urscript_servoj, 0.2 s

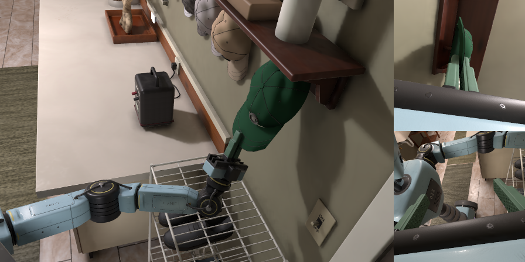R joints 101 37 -48 90 -37 91 -22, 331 -92 1336, -31 79 -52, 95 29 -12, 110. L joints 82 19 -69 46 -83 -69 54, 694 274 1331, 39 26 88, -91 -3 41, 5. Torso joints 251. Camera 316 -304 1908, 31 70 -65, 94 -32 10
servoj([1.7570, 0.6466, -0.8296, 1.5788, -0.6412, 1.5851, -0.3810]) # right
rq_move(0) # right
servoj([1.4301, 0.3279, -1.1979, 0.8004, -1.4560, -1.1990, 0.9431]) # left
rq_move(245) # left
set_torso([0.251])

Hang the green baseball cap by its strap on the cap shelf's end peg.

servoj([1.7575, 0.6464, -0.8294, 1.5798, -0.6411, 1.5842, -0.3802]) # right
servoj([1.4603, 0.2506, -1.2165, 0.6233, -1.4850, -1.1957, 1.0447]) # left
rq_move(254) # left
